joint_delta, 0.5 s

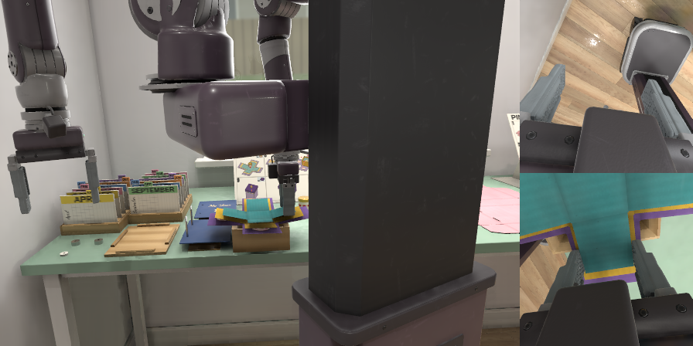R joints -19 45 41 105 0 -11 -48, 302 -105 88, 0 0 -100, 92 -38 0, 59. L joints 48 27 26 126 -25 0 -23, 232 381 206, 0 0 -100, 0 -100 0, 94. Torso joints 830. Base. Camera -424 314 375, 88 -42 -23, -44 -90 -3

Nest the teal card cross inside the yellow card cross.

R499505500495503501498515 B500500500
